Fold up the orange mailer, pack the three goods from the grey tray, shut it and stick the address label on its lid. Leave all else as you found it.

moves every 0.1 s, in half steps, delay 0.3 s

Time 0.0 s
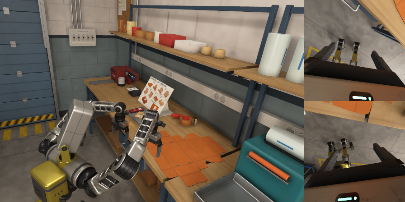C526 R507680468500600500579500439110e483649404 L459701530500600500579500439110e389659546

hold
R500498500 L500498500
R500490500e500490500 L500490500e500490500
R500478500e500478500 L500478500e500478500
R500468500e500468500 L500468500e500468500
R500462500e500462500 L500460500e500462500
R500454500e499456502 L500452500e501458498
R500450500e499456502 L500452500e501456498
R500452500e499458502 L500454500e499458498
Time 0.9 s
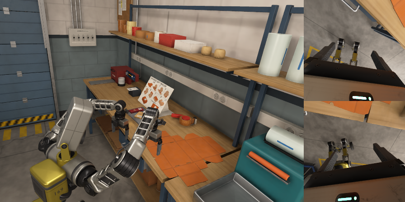C526 R507675468500600500579500439110e483645404 L459697530500600500579500439110e389655545

R500460500e500460500 L500460500e500460500
R500462500e500460500 L500462500e500460500
R500460500e500460500 L500460500e500460500
R500462500e500460500 L500462500e500460500
R500460500e500460500 L500460500e500460500
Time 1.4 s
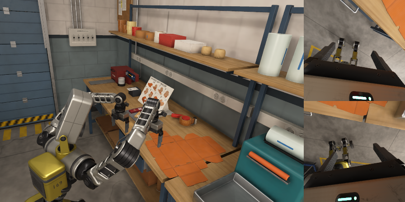C526 R507662468500600500579500439110e482631405 L459683530500600500579500439110e389641545

R500460500e502460499 L500460500e501460502
R500460500e502458499 L500460500e501460502
R500460500e500458500 L500460500e500458500
R500458500e500458500 L500458500e499458498
R500456500e500458500 L500456500e500458500
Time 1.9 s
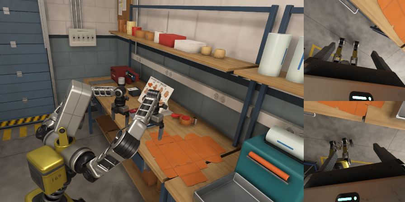C526 R507650468500600500579500439110e482620405 L459672530500600500579500439110e389630545

R500458500e500458500 L500458500e500458500
R500458500e500458500 L500460500e500458500
R500458500e500458500 L500458500e500458500
R500460500e500458500 L500460500e500458500
R500460500e500460500 L500460500e500460500
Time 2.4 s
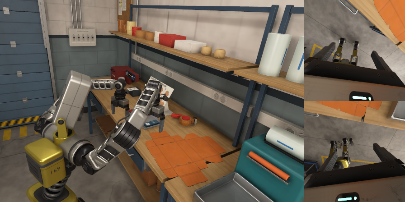C526 R507640468500600500579500439110e482610405 L459662530500600500579500439110e389620545

R500462500e500460500 L500460500e500462500
R500466500e501462498 L500464500e501462502
R500472500e503464495 L500474500e499462504
R500482500e503476495 L500484500e499474502
L500492500
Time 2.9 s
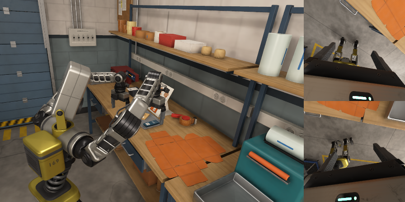C526 R507629468500600500579500439110e482599405 L459650530500600500579500439110e389609545

hold
hold
L500498500
hold
B501500499
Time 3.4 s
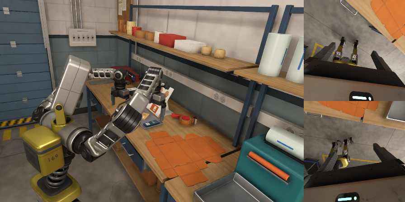C526 R507625468500600500579500439110e483594404 L459647530500600500579500439110e389604546

B506500493
B516500480
R502500501 B529499466
L505502503 B540498453
R504502501 B549498443
L504500499 B555497435
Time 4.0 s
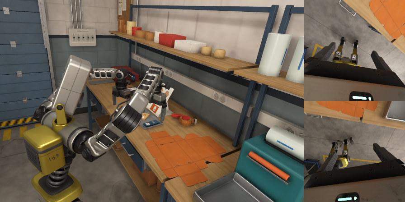C526 R509625466500600500576500435110e484594404 L464646530500600500576500435110e398604551

R501500498 B559496429
B561496427
B560496428
B557496432
B552497438
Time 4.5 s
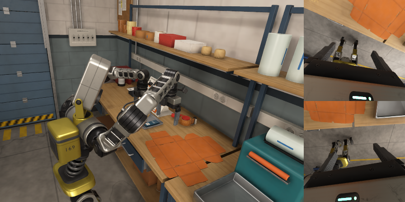C526 R529625459500600500559500419110e490594404 L500646532500600500559500419110e443604567

B544498447
B534498458
R498498501 B524499471
L496498499 B512500485
R497498503 L497500503
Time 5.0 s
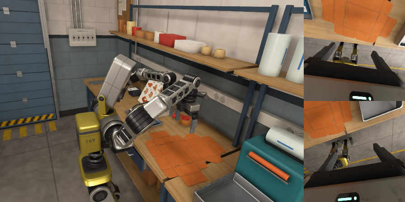C526 R547625446500600500539500408110e494594402 L536647524500600500539500408110e485604572

hold
hold
hold
L502500499
R500500500
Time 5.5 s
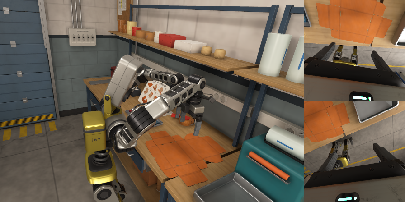C526 R548625444500600500535500406110e495594403 L540646522500600500535500406110e490604572

hold
hold
hold
hold
L504502501499500498500
L511506503499502496500
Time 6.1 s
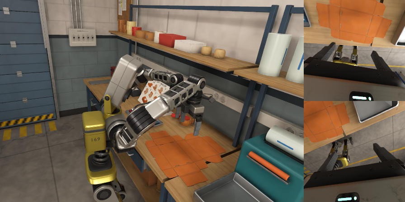C526 R549625444500600500535500406110e495594403 L541646522500600500535500406110e490604572

L518510505498504494500
L525514505500504492500
L531516507498504488500e510518512
L538520507498506486500e513524515
L545522509497508484500e513526515
L550526512498510480500e514528517
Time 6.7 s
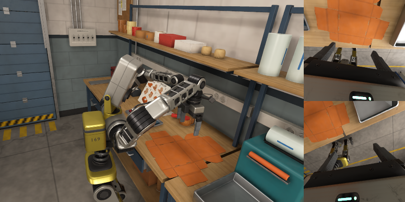C526 R549625444500600500535500406110e495594403 L544648523504600499533498406110e491605573

L557528514497510478500e512530519
L561528515499512475500e515536521
L565528515500514473500e515540521
L570530516499514471500e513544523
L573530519501516468500e511548524
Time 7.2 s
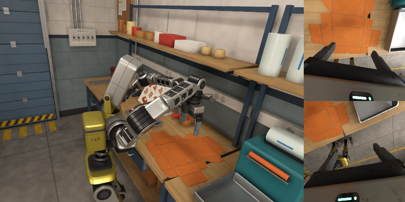C526 R549625444500600500535500406110e495594403 L557655526520598496524491403110e494613577

L574530521504518465500e508552527
L574530521505518463500e508556527
L572528524507518460500e506560527
L570528524509520460500e504564526
L566526526512522459500e501568525
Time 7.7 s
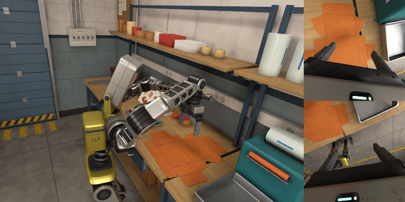C526 R549625444500600500535500406110e495594403 L576663531546588492506487401110e498625583

L560524525516522455500e497572526
L554522525518522455500e493572525
Re498500501 L545522524522522456500e488574522
L535524525526522454500e484580522
L525524521530524453500e479578521
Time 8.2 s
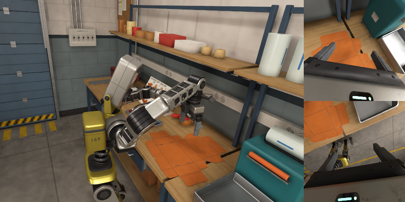C526 R549625444500600500535500406110e495594402 L596671538576563487482501402110e499647591

L514526519534524454500e474576518
L506520513542526454500e473570515
L502496499563534445500e478550511
L502466485588542438500e483522512
L498448471603544433500
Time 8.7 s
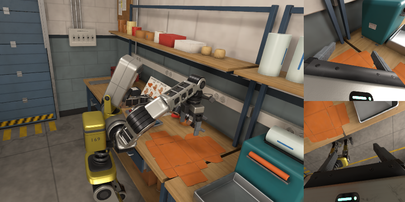C526 R549625444500600500535500406110e495594403 L604677543592534481469534411110e494663595

L491450463607542432500
L483466457609542431500
L474482456609542433500
L467500460607540434500
L462516466603542435500e501486504
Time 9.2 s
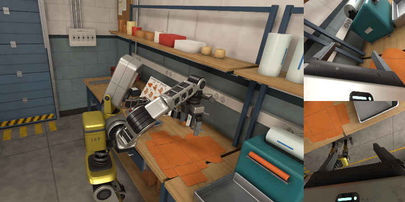C526 R549625444500600500535500406110e495594403 L603669538591503458487597480110e491667598

L460536472602544437500e498476507
L458546486599546440500
L457558496596550443500
L457566511592552447500
L459572523588552452500
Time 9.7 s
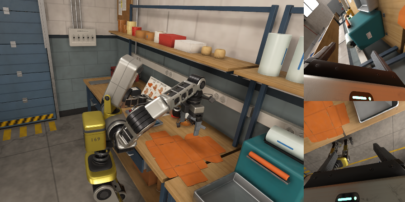C526 R549625444500600500535500406110e495594403 L594671528570509429554559560110e491662600

L459572538583554458500
L461572550579556465500
L462568562575554471500
L463562570570554476500
L465554576566554482500
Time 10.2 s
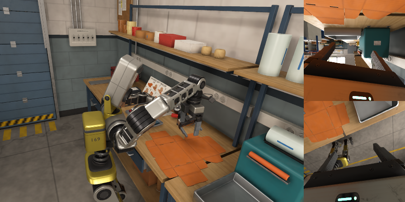C526 R549625444500600500535500406110e495594403 L582689532545547424589473536110e491658601

Re502500499 L466546580559552488500e499488502
L468538581554548492500e499492502
L470532580549546497500e496490501
L472524580546542500500e501486502
L473516575541538504500e499488502
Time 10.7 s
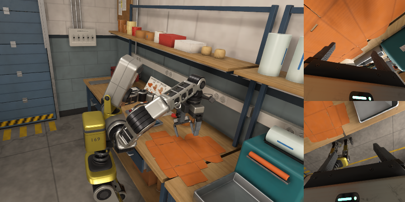C526 R549625444500600500535500406110e495594403 L571706554523584451578454458110e490653602

L473510569535534506500e499492502
L475506562531530507500
L480502556527526506500
L484500549521522508500
L486498542517518507500
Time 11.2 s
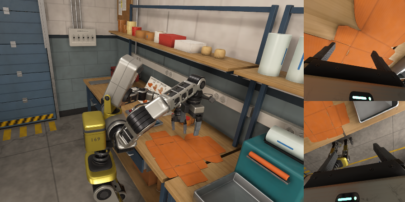C526 R549625444500600500535500406110e495594403 L564711575509598481555479419110e489650603

L487498531514514506500e501504502
L491498524512510505500e500504500
L494500514507506504500
hold
hold
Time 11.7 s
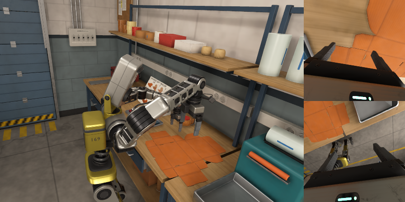C526 R549625444500600500535500406110e495594402 L560711586501600498540497408110e489649603

hold
L500502500
R501500496
R501500489504502499500
R500498481505504496500
R500498473507504496500
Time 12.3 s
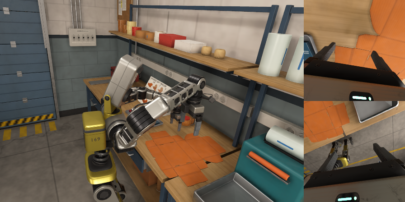C526 R549625444500600500535500406110e495594402 L559711588500600500538500408110e489649603

R498500467510504497500
R499504463511506496500
R500506458513506494500e483530464
R501508456515506493500
R500512454515506495500
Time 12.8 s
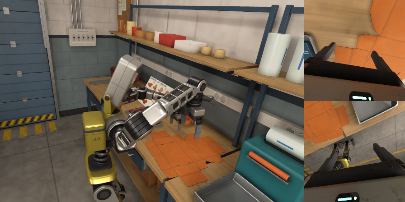C526 R549625437503600507532505405110e492600395 L559711588500600500538500408110e489649603

R502518453517504495500 L500500500
R504524459519502494500
R506530465519500494500e498568461
R508534472519498494500e505570467
R514536483521496494500
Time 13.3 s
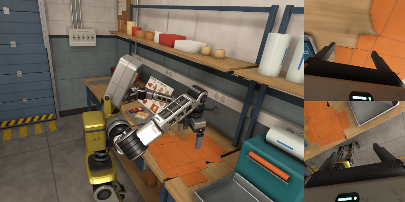C526 R549628425509597522528519406110e489614383 L559711588500600500538500408110e489649603

R518538497521492494500
R522536510519488494500
R525534526519484494500e547576498
R529530541517482493500e561576508
R534526556514480491500e569570521
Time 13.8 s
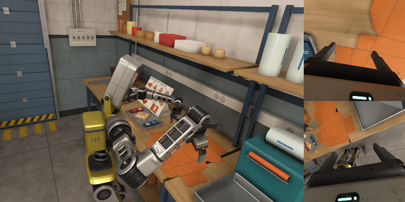C526 R552637420514591539532534411110e492632377 L559711588500600500538500408110e489649603

R537522572512478492500
R540520590511478496500
R543526606507482502500e578522551
R542536610501486510500e563494548
R537542606496492516500e563492554
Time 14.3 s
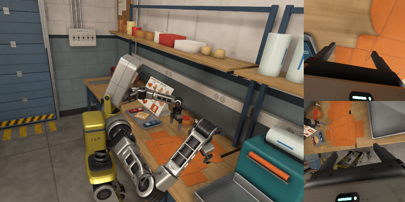C526 R562645435510582556552544426110e516656385 L559711588500600500538500408110e489649603

R534550603491496519500e560494559
R529556596487500521500e551494558
R521558590484504517500e548492561
R518558585481504514500e540486557
R513556577478504511500e536482556
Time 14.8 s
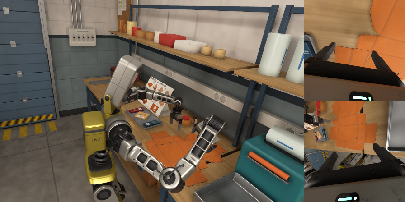C526 R571655462496584555553548431110e530654397 L559711588500600500538500408110e489649603

R513552569477506507500e532480557 Le500504500
R510548560476506503500
R510546551477504499500
R509542543476504497500
R509536535477506494500e510454539
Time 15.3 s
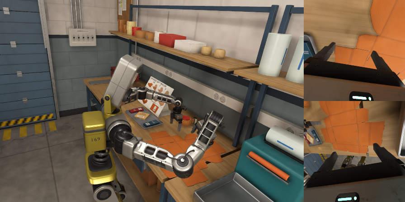C526 R576670484486591538545540420110e542650413 L559711588500600500538500408110e489649603

R509532529479506492500e506444532
R510524520481506491500e507466536
R512522517481506491500e507480537
R512518513483506493500e503480530
R511514509487504491500e501482525
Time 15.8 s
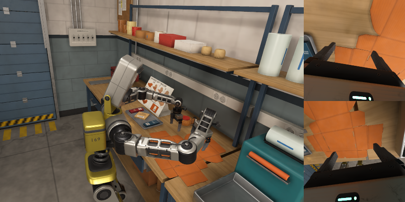C526 R579681496490598517542520412110e546643427 L559711588500600500538500408110e489650603

R510510505489502493500e499484517
R507506504492502494500
R505504503494502495500
hold
hold
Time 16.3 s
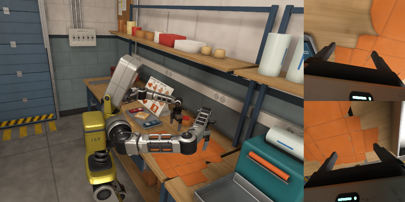C526 R582685499498600502539503408110e548637436 L559711588500600500538500408110e489649603

hold
R532526482
R563552466
R570568462
R563572466499500498500
